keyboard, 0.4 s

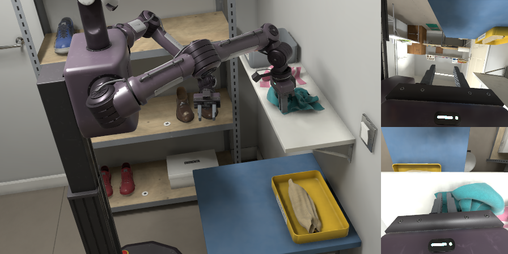R 250 873 1335, 8 100 -1, -20 2 98, 10. L -25 1006 1513, -5 23 -97, 100 1 -5, 45. Base. Camera 1207, -5 57 82, 100 9 0

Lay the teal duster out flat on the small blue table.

R> d1 r1 s6 z15
